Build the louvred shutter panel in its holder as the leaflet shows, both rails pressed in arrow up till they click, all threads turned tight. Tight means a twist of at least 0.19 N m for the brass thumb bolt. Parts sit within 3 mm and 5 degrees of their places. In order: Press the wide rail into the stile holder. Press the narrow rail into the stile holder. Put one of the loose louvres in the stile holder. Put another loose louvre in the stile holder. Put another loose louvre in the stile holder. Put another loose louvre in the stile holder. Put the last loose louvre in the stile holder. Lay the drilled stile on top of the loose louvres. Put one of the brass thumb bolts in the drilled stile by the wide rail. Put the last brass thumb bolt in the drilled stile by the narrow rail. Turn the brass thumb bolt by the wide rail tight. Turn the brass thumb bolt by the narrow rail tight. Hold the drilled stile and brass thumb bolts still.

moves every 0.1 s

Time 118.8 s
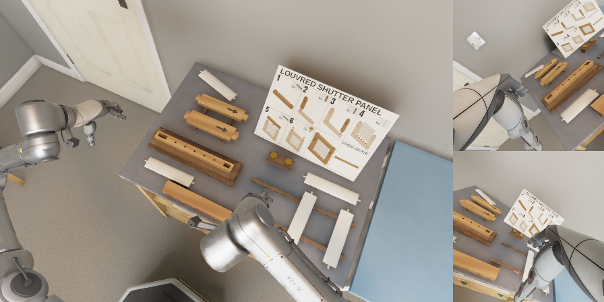C565 R509699293500600500557500582104t509490633i525612635m507613635r489613631e558667215 L405703362500600500443500418104t509510633i525388635m507387635r489387631e320703323

R500499498 L500499498
hold
Lr499511501
Lr499545493
Li501500500r500563468
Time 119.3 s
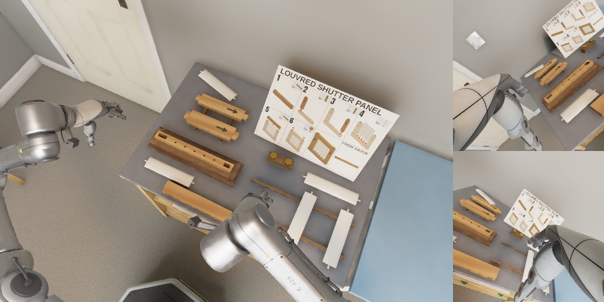C565 R509699293500600500557500582104t509490633i525612635m507613635r489613631e558667215 L405703362500600500443500418104t509510633i525388635m507387635r487418629e320703323

Lr501553444
Lr502524450
hold
Lr500500492
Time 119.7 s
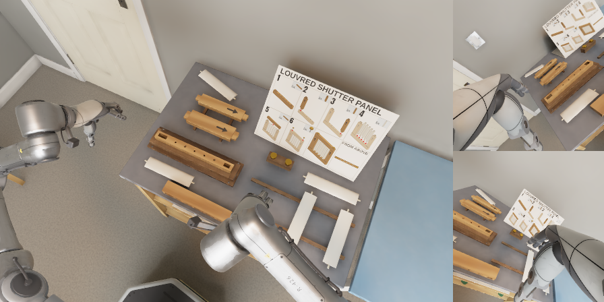C565 R509699293500600500557500582104t509490633i525612635m507613635r489613631e558667215 L405703362500600500443500418104t509510633i526388635m507387635r489457573e320703323

Lr500500498
hold
Rr500489501
Rr499455493
Ri501500500r499437468
Rr500447443
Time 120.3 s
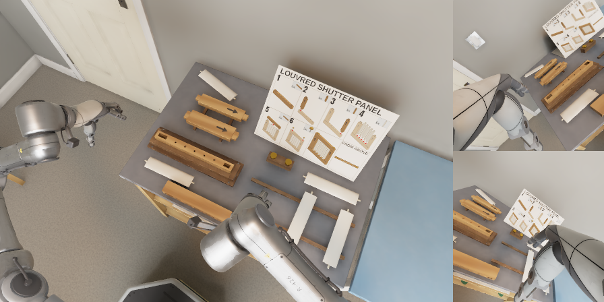C565 R509699293500600500557500582104t509490633i525612635m507613635r488567622e558667215 L405703362500600500443500418104t509510633i526388635m507387635r489457572e320703323

Rr500476450
hold
Rr501500492
Rr501500498
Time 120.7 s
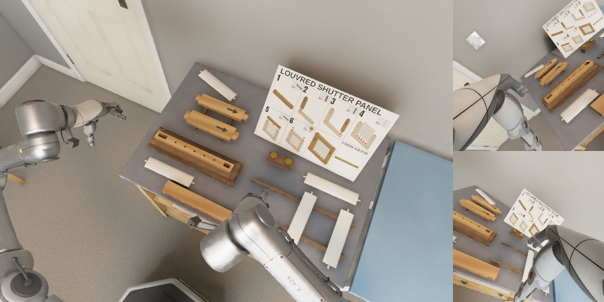C565 R509699293500600500557500582104t509490633i526612635m507613635r488543572e558667215 L405703362500600500443500418104t509510633i526388635m507387635r489457572e320703323

R500498499 L500497499
R500492499e500494501 L500491499e502493501
R500485498e500486500 L500484498e502486501
R500479498e500482500 L500478498e502481501
